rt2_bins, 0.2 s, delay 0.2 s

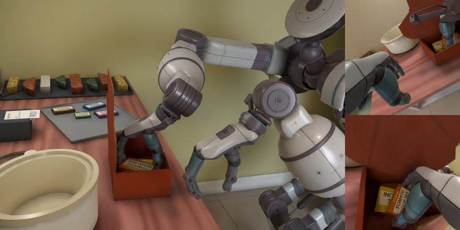R 832 170 47, 0 -1 -100, 77 -64 1, 100, tips 21 -1 153, 30 118 155, 6 119 154. L 713 438 119, 0 0 -100, -100 0 0, 58, tips 21 -19 153, 30 -97 154, 6 -97 155. Base. Camera 1052 1159 613, -28 -88 -37, -96 28 5

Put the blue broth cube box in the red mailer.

0 128 128 134 128 128 128 39 128 128 128 128 128 128 128 128 128 128 128 128 128 128 128 131 128 128 128 128 128 128 128 128 128 128 128 128
